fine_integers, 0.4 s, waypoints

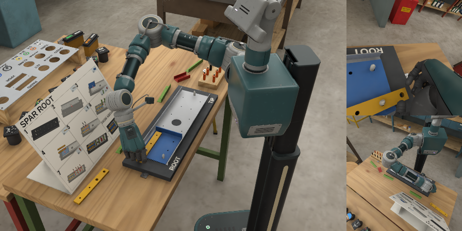R 429 10 41, -9 -10 -99, -25 97 -7, 18, tips 17 24 107, 17 70 108, 6 44 74, -10 40 66, -22 40 59. Base. Camera 415 948 1013, -8 -76 -64, -99 11 0
42939,997,4121,3742,-30098,1324,1838,1700,2352,10664,1694,7014,10775,621,4367,7392,-969,4024,6591,-2179,3955,5930,0,0,0

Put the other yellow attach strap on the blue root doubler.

45181,3526,3901,-2795,-30281,666,1841,1675,2286,10638,1703,7060,10769,622,4368,7403,-970,4031,6559,-2167,3956,5940,2,9,1
